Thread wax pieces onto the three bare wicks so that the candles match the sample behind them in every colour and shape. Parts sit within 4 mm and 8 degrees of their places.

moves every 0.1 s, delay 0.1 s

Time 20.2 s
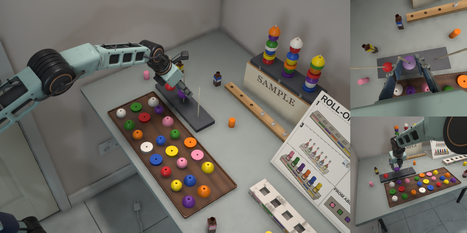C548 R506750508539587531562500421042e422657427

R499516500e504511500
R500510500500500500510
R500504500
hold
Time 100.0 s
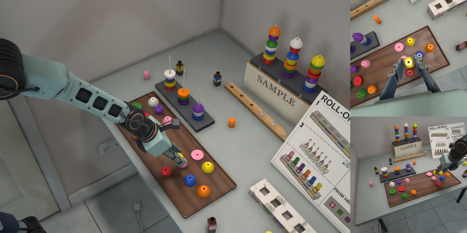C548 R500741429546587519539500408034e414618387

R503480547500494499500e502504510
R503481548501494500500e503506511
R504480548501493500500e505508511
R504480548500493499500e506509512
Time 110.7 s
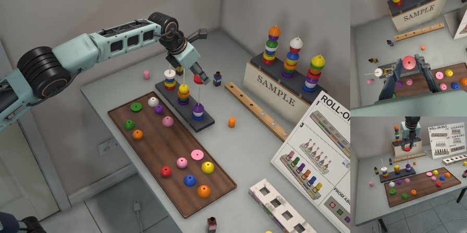C548 R519712487542587527554500416043e425642410

hold
R500507500
R500513500
R500517500
R500516499
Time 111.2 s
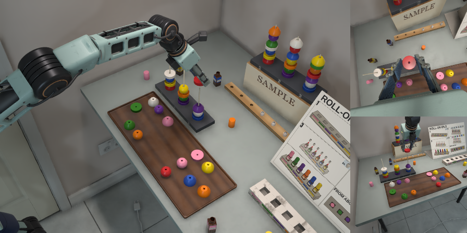C548 R519714488542587527554500416043e425642410

R500513499
R499509499
R499509500
R500511500
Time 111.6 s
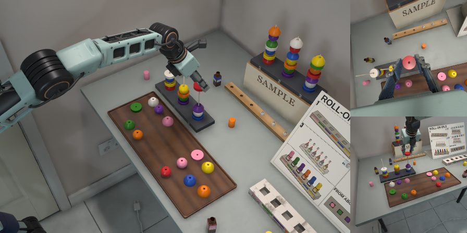C548 R519720487542587527554500416043e426643410

R500520501
R500528501
R499532500
R500531500
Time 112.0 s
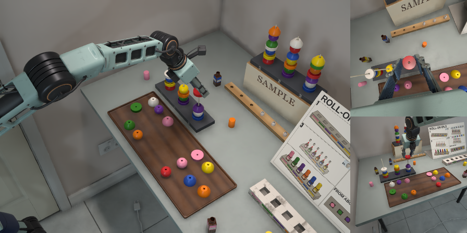C548 R519731487542587527554500416043e428648411

R500525500
R500519500
R499512500
R499508500500500500510
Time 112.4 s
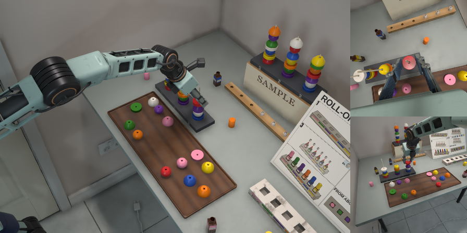C548 R519740487542587527554500416043e428651413

R500504500500500500507
hold
hold
hold
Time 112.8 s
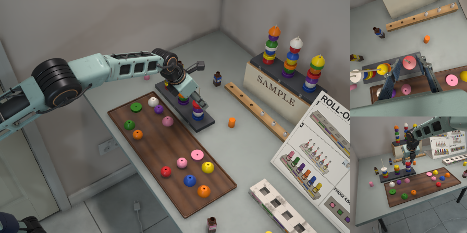C548 R519742488542587527554500416050e429652413

hold
R500492500
R500484499
R497481498
R492485497e497485492
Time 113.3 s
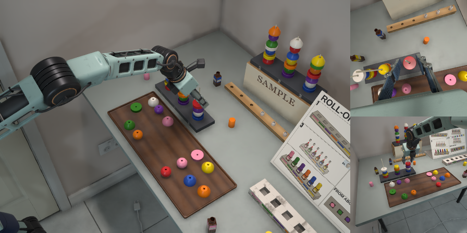C548 R519739487542587527554500416050e428650412

R480493496
R468504495500499500500
R458512495500497500500
R453517495500496501500
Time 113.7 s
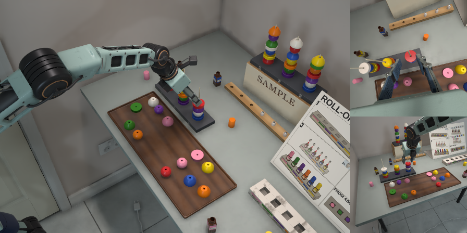C548 R508737485542586528555500417050e423637409

R452517495500495501500
R451516495500494501500
R451514495500494501500
R451512494499494501500
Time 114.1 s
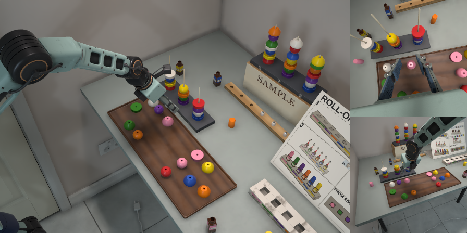C548 R489743484540586531561500421050e416629410

R451511494499495501500
R455510494500496500500
R462509495
R468507497499499501500
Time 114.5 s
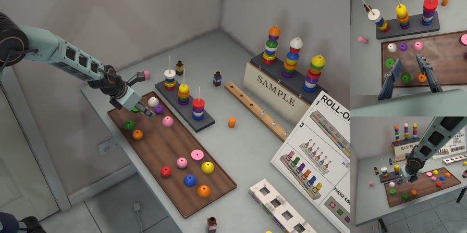C548 R469748481538586534567500426050e404621416

R477505498
R484504498
R489503499
R493502499
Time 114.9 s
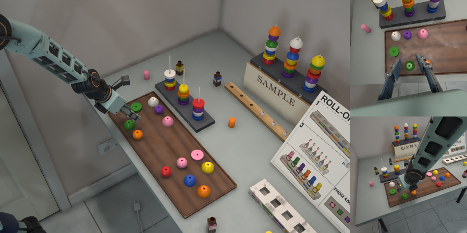C548 R458750480537586534568500426050e395618422

R497501500
hold
hold
R500500499
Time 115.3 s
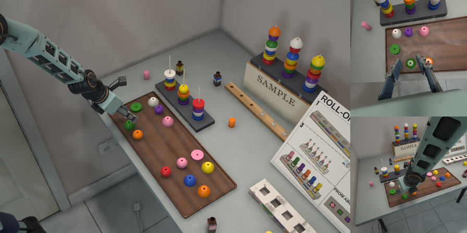C548 R456751480537587534568500426050e393618423

hold
R500500500
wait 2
R500504500
R500509500
R500515500
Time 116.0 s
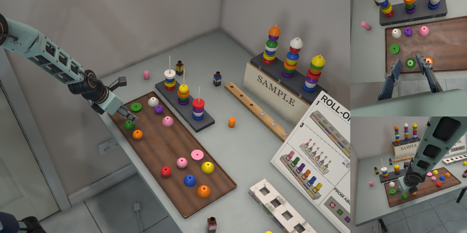C548 R456752480537587534568500426050e393619424

R500518501
R500517500
R500513500
R500509500
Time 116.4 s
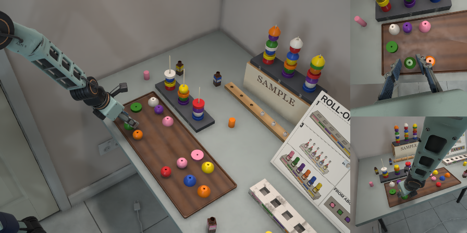C548 R456759480536587534568500426050e393623429

R500506500
hold
hold
R500500500500500500486
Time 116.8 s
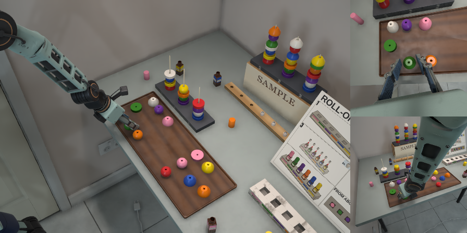C548 R456762480537587534568500426050e393626431

hold
hold
hold
R500498500
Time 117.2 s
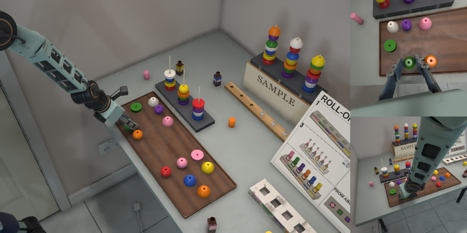C548 R456762480537587534568500426040e393626431

R500491500
R500482500
R502473503
R506468508
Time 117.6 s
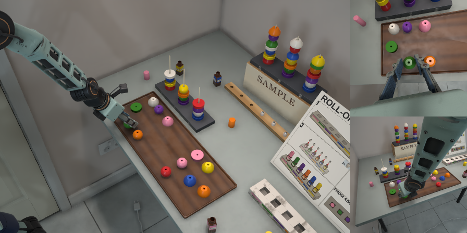C548 R456758480537587534568500426040e393623428

R514466518
R521466527
R525467532e525505479
R527468534e524510487
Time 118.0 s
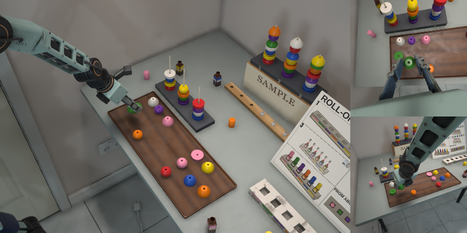C548 R461743487537587533567500426040e398618417

R528469534501499499500
R527471534
R528471535
R528471535
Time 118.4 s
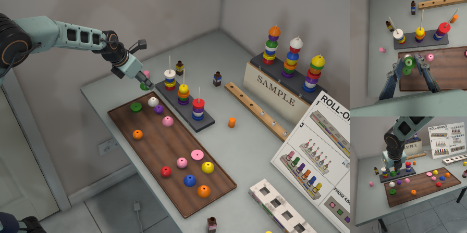C548 R473729502536587534568500427040e408623415

R527472535
R526474535
R523478531
R520482525
